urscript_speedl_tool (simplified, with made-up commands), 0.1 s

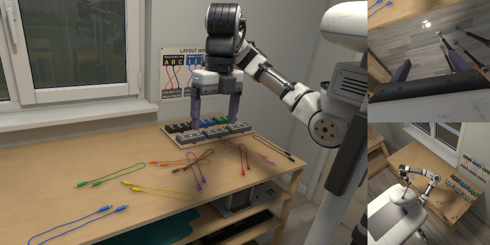R 90 236 538, 3 100 -6, 89 0 47, 95. Base. Camera 616, 3 41 91, 100 -7 0

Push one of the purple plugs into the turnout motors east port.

speedl(in_tool([0.143, 0.130, 0.117, 0.09, -0.60, 0.14]), a=5)
rq_move(128)
set_base([0.000, 0.000, 0.00])
